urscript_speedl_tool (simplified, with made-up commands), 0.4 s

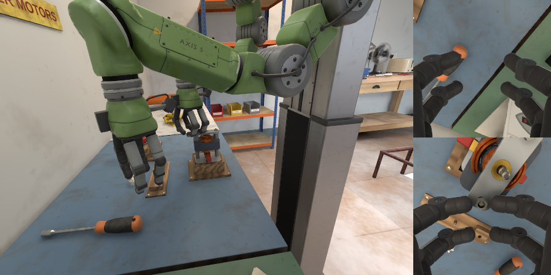R -63 213 564, 0 100 -1, 66 0 -76, 15, tips 18 -16 130, 18 15 130, -18 15 130, -18 -15 130. L -135 193 307, 0 100 0, 63 0 -77, 45, tips 18 30 146, 18 -31 147, -18 -30 146, -18 30 147. Base. Camera 1174, -2 37 93, 100 6 0

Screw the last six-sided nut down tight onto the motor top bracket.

right: speedl(in_tool([0.006, 0.017, -0.001, 0.01, 0.02, -0.98]), a=5)
right: rq_move(232)
right: set_thumb([0.000, 0.009, 0.000])
right: set_index([0.000, -0.006, 0.000])
right: set_middle([0.000, -0.004, 0.000])
right: set_ring([0.000, 0.007, 0.000])
left: speedl(in_tool([-0.001, -0.001, 0.000, 0.00, 0.00, 0.00]), a=5)
left: rq_move(165)
left: set_thumb([0.000, 0.000, 0.000])
left: set_index([0.000, 0.000, 0.000])
left: set_middle([0.000, 0.000, 0.000])
left: set_ring([0.000, 0.000, 0.000])
set_base([0.000, 0.000, 0.000])
